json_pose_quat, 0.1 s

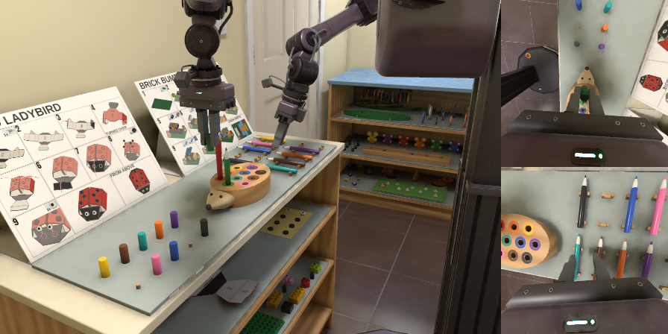R 397 -202 90, 31 11 -94, 0 -99 -12, 32. L 468 113 190, 0 0 -100, 98 -20 0, 15. Base. Camera 108 920 468, 30 -88 -36, -95 -30 -3
{"right": {"position": [0.397, -0.202, 0.090], "rotation": [0.057, -0.986, 0.008, -0.159], "gripper": 0.032}, "left": {"position": [0.468, 0.113, 0.190], "rotation": [0.000, -0.774, -0.633, -0.002], "gripper": 0.015}, "base": [0.000, 0.000, 0.000]}

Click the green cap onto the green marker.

{"right": {"position": [0.393, -0.234, 0.085], "rotation": [0.037, -0.995, 0.042, -0.086]}, "left": {"position": [0.465, 0.084, 0.192], "rotation": [0.000, -0.774, -0.633, -0.001], "gripper": 0.000}}
